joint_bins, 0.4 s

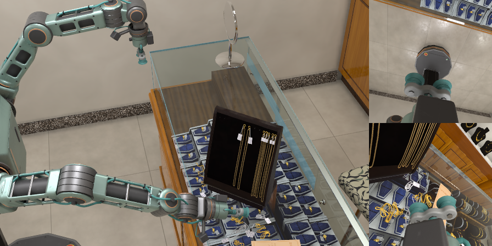R joints 123 28 10 71 -4 14 -84, 820 -433 77, 93 -7 -36, 25 -58 77, 40. L joints 148 -6 8 55 4 -92 6, 615 155 302, 0 0 -100, 0 -100 0, 40. Torso joints 616. Camera 478 -1403 1350, 13 74 -66, 98 -21 -4

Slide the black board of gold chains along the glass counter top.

123 124 130 122 129 129 130 255 127 128 128 127 128 128 128 255 128
